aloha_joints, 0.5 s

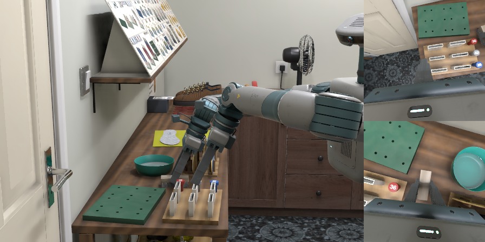R joints 79 38 -76 116 60 -97 82, 643 -182 839, 42 -7 -91, -16 -99 0, 33. L joints 110 42 -99 116 83 -73 60, 634 154 946, 41 -13 -90, -29 -96 0, 0. Torso joints 564. Base. Camera 931 1588 1446, -17 -96 -22, -98 18 -1
[1.915, 0.725, -1.734, 2.022, 1.450, -1.277, 1.041, 0.00, 1.377, 0.667, -1.323, 2.026, 1.046, -1.699, 1.424, 0.26, 0.564, 0.000, 0.000, 0.000]

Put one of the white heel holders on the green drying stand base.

[1.882, 0.666, -1.745, 2.141, 1.372, -1.293, 1.227, 0.62, 1.407, 0.675, -1.301, 2.027, 1.086, -1.722, 1.411, 0.50, 0.564, 0.000, 0.000, 0.000]
